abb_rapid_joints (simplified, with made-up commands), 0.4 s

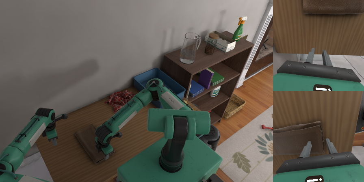R joints 87 13 -107 108 74 -75 8, 477 34 39, 13 1 -99, -99 0 -13, 52. L joints 95 39 -104 87 94 -79 -53, 660 232 121, 0 0 -100, -98 18 0, 28. Torso joints 656. Base. Camera -177 371 1158, 57 -49 -66, -62 -78 4
T_ROB_R: MoveAbsJ [86.9,13.3,-106.6,107.7,73.9,-75.0,7.7], v10, fine, tool0;
T_ROB_R: g_MoveTo 52.2;
T_ROB_L: MoveAbsJ [94.7,38.8,-103.6,86.9,94.3,-79.4,-53.3], v10, fine, tool0;
T_ROB_L: g_MoveTo 28.3;
Set_torso [656.1];
Set_base [0.0,0.0,0.0];

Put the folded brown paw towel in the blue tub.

T_ROB_R: MoveAbsJ [85.8,12.9,-107.7,106.6,72.6,-74.0,7.7], v40, fine, tool0;
